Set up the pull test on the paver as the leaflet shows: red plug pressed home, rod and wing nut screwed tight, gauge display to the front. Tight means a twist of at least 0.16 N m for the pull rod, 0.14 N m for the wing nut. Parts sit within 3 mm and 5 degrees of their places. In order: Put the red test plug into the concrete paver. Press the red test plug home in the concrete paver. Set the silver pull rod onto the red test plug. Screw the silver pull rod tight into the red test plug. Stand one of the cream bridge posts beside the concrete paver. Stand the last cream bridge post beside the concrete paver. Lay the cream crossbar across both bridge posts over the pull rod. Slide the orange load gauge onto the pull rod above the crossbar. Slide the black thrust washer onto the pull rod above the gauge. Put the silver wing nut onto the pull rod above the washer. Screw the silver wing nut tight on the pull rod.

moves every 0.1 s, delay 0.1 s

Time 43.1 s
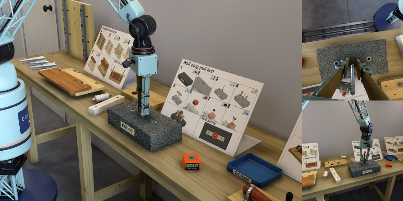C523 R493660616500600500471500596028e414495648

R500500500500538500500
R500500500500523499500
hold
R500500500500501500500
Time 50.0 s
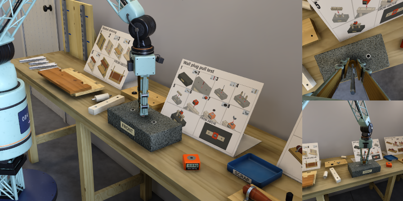C523 R493660616501600500511500401028e414495648

R500500500500540500500
R500500500500540500500
R500500500501540500500
R500500500501540500500
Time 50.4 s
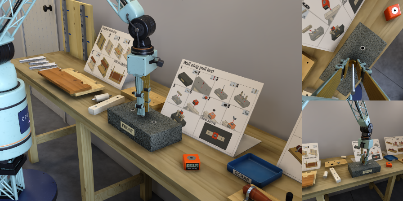C523 R493661616500600500453500412028e414495648

R500500500500540500500
R500500500500540500500
R500500500500540500500
R500500500501540500500
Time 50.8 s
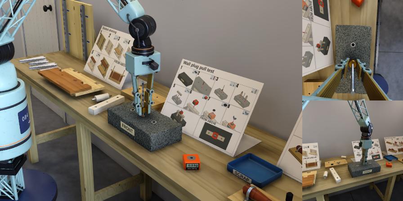C523 R493661616500600500411500455028e414495648

R500500500500540500500
R500500500500540500500
R500500500500540500500
R500500500501540500500
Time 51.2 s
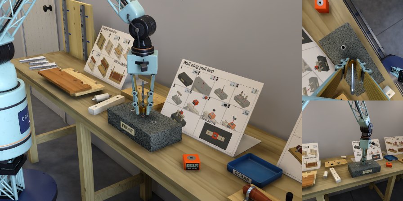C523 R493661616500600500401500514028e414495648

R500500500500540500500
R500500500500540500500
R500500500500539500500
R500500500500540500500
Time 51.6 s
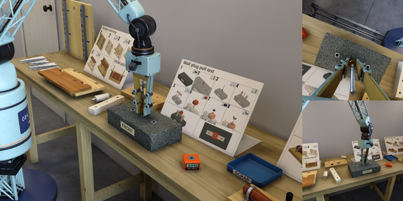C523 R493661616500600500427500568028e414495648

R500500500500540500500
R500500500500540500500
R500500500500540500500
R500500500500537500500
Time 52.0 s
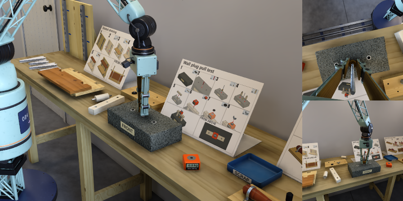C523 R493661616500600500486500599028e414495648

R500500500500523500500
hold
hold
hold
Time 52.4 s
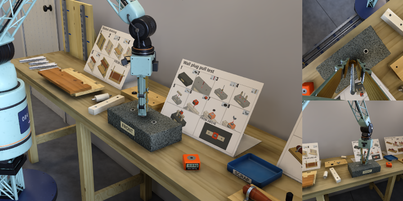C523 R493661616500600500514500599028e414495648

R500500500500500500512
hold
hold
hold
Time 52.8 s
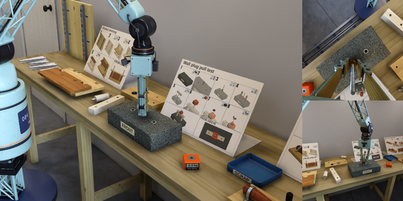C523 R493661616500600500514500599037e414495648

hold
hold
R500500500500491500500
R500500500500475499500
R500500500500464499500
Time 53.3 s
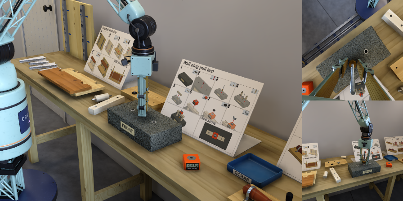C523 R493661616500600500504500600040e414495648

R500500500500460500500
R500500500500460500500
R500500500500460500500
R500500500500460500500
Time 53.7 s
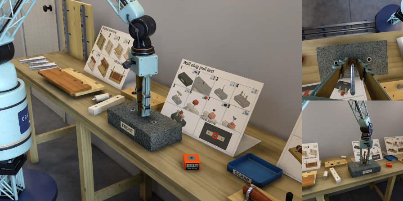C523 R493661616500600500453500588040e414495647

R500500500500460500500
R500500500500460500500
R500500500500460500500
R500501500500460500500
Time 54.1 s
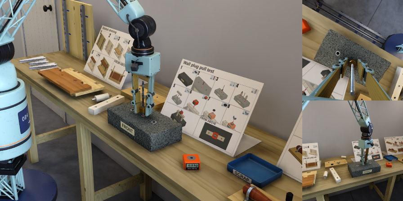C523 R493661616500600501411500546040e414495647

R500500500500460500500
R500500500500461499500
R500500500500460499500
R499500500499460500500
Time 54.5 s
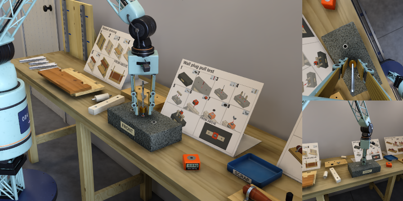C523 R493661616501600501402501479040e414495647

R500500500499460500500
R501500500500460500500
R500499499500461500500
R500500500500461500500
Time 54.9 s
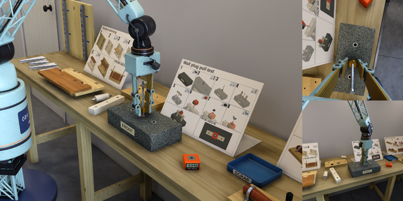C523 R493661616500600500426501432040e414495648

R500500500500460500500
R500500500500460500500
R500500500500460500500
R500500500500460500500
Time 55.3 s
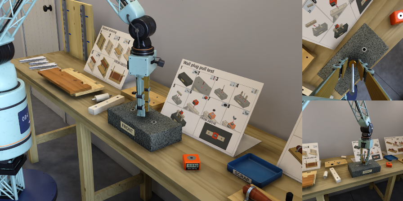C523 R493661615500600501478501402040e414495647

R500500500500460500500
R500500500500461500500
R500500500500461499500
R500501500500460499500
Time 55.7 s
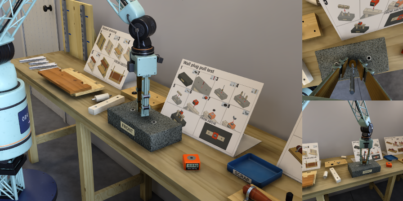C523 R493661615500600501537501407040e414495647

R499500500499460500500
R500500500499460500500
R500499500500460500500
R500499500500461500500
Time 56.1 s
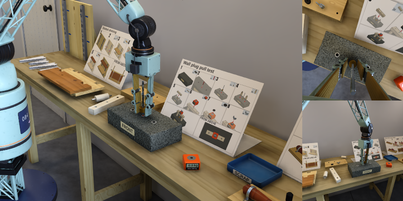C523 R493661616500600500588500452040e414495648

R500500500500461500500
R500501500500460500500
R500500500500460500500
R500500501500470500500
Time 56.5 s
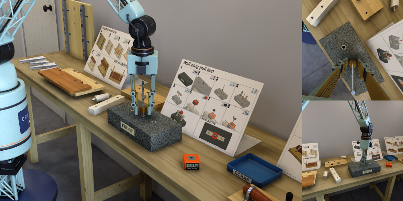C523 R493661615500600500600500503040e414495647

R500500500500486500500
hold
R500500500
R500500500500500500460
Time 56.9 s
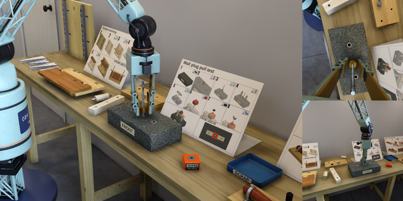C523 R493661616500600500595500531040e414495647

R500500500
hold
hold
hold
hold
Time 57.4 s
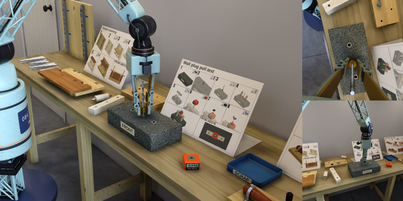C523 R493661616500600500595500531029e414495648

R500500500500509500500
R500500500500526500500
R500500500500537500500
R500500500500539500500
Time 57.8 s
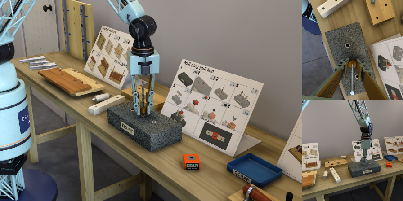C523 R493661616500600500600500506028e414495648

R500500500500539500500
R500500500500540500500
R500500500500540500500
R500500500500540500500
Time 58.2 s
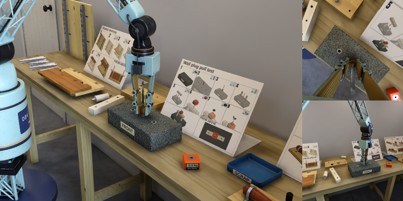C523 R493661616500600500589500455028e414495648

R500500500500540500500
R500500500500540500500
R500500500500540500500
R500500500500540500500
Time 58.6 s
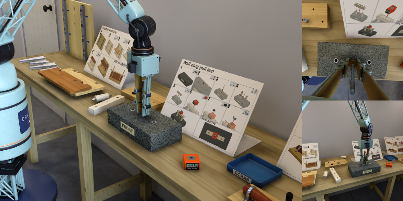C523 R493661616500600500541500409028e414495648

R500500500500540500500
R500500500501540500500
R500500500501540500500
R500500500500540500500
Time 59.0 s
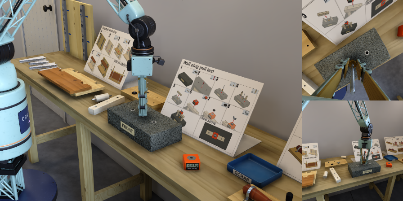C523 R493661616500600500488500401028e414495648

R500500500500540500500
R500500500500540500500
R500500500501539500500
R500500500500539500500
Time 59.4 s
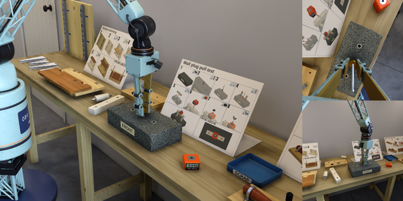C523 R493661616501600500434501425028e414495648

R500500500500540500500
R500500500500540500500
R500500500501540500500
R500500500501540500500
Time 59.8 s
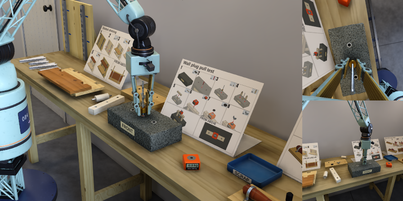C523 R493661616501600500403500476028e414495648

R500500500500540500500
R500500500500540500500
R500500500500540500500
R500500500501540500500
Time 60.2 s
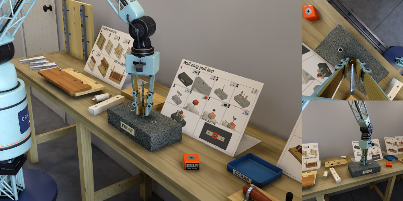C523 R493661616500600500407500536028e414495648

R500500500501540500500
R500500500500540500500
R500500500500540500500
R500500500500540500500
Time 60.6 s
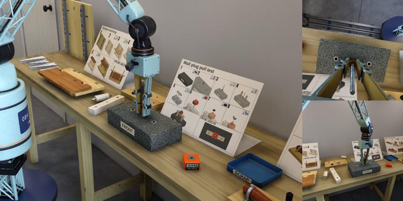C523 R493661616500600500444500583028e414495647

R500500500500540500500
R500500500500539500500
R500500500500530500500
R500500500500515500500
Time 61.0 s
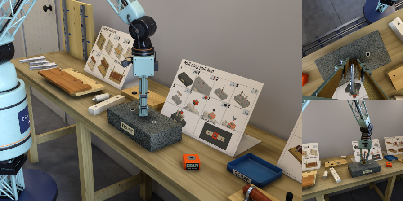C523 R493661616500600500501500600028e414495648

hold
hold
R500500500500500499512
hold
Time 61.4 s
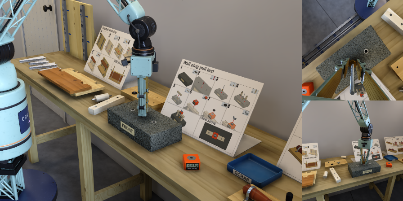C523 R493661616500600500514500599028e414495648

hold
hold
R500500500500497500500
R500500500500483500500
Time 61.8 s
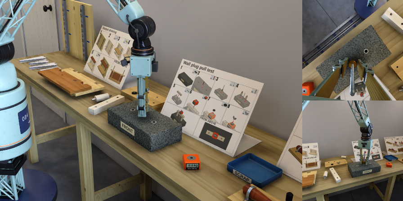C523 R493661616501600500515500599040e414495648

R500500500500468500500
R500500500500461500500
R500500500500460500500
R500500500500460500500
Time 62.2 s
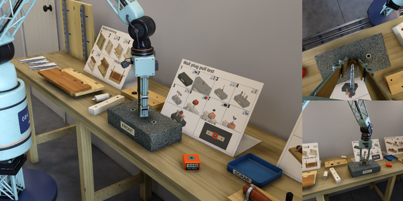C523 R493662616501600500475500597040e414495648

R500500500500460500500
R500500500500460500500
R500500500500460500500
R500500500500460500500
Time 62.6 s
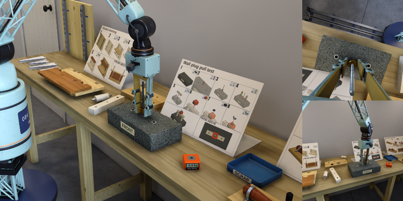C523 R493662616501600501424500565040e414495647

R500500500499460500500
R500500500499460500500
R500500500500460500500
R500500500500460500500
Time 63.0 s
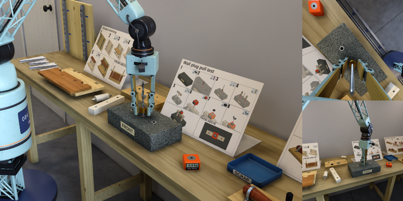C523 R493661616500600500400500509040e414495648

R500500500500460500500
R500500500500460500500
R500500499500461500500
R500500500500461500500
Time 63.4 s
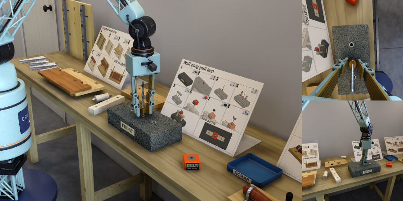C523 R493662616500600500413500451040e414495647

R500500500500460500500
R500500500500460500500
R500500500500460500500
R500500500500460500500
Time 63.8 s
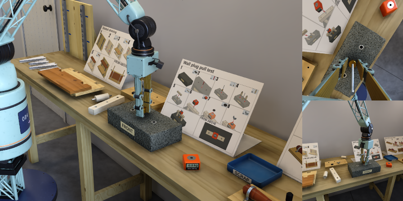C523 R493661615500600501457501410040e414495647

R500500500500461500500
R499500500500461500500
R499500500499460499500
R500500500500460499500
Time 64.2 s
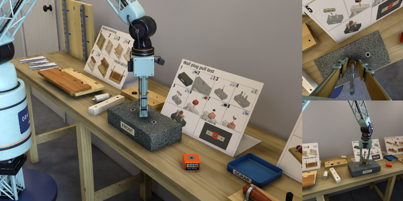C523 R493661615500600501515501401040e414495647

R500499501500460500500
R501500500500460500500
R500500500500460500500
R500500499500461500500
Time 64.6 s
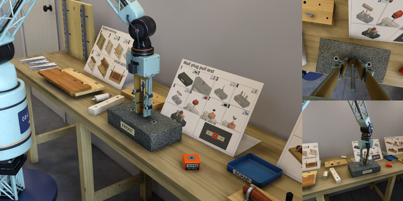C523 R493661616500600501569500428040e414495647

R500500500500460500500
R500500500500460500500
R500500500500461499500
R500500500500460499500
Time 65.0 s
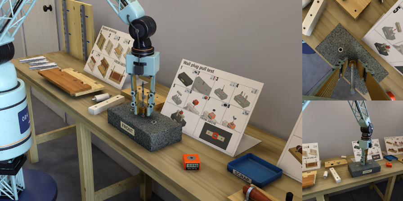C523 R493661615500600501598500480040e414495647

R500500500499463500500
R500500500499477500500
hold
hold
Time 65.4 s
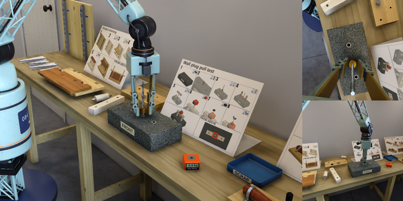C523 R493661616500600500595500531040e414495648

R501501500500501500460
hold
R500500500
hold
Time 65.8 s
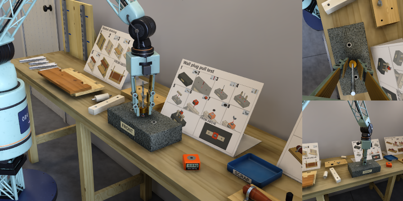C523 R493662615500600500595500531031e414495648

hold
hold
R500499500500502500500
R500499500501517500500
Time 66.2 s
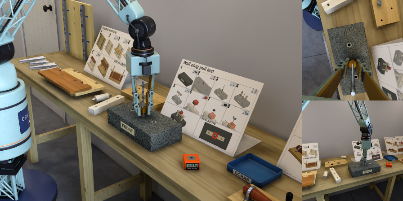C523 R493662615501600500595500530028e414495648

R500500500501532500500
R500500500500539500500
R500500501500539500500
R500500501500540500500
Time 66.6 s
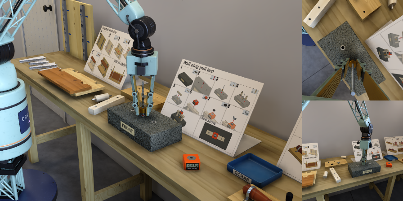C523 R493662615501600500599499483028e414495647

R500500500501540500500
R500500500501540501500
R500500500501540500500
R500500501500540500500
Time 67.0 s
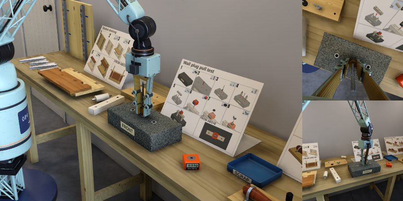C523 R493662615500600500571500430028e414495647

R500500500500540500500
R500500500500539500500
R500500500501540500500
R500500500500540500500
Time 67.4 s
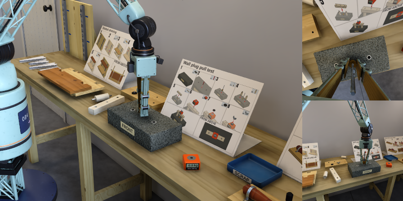C523 R493662616500600500519500402028e414495648

R500500500500540500500
R500500500500540500500
R500499500501540499500
R500500500501539500500
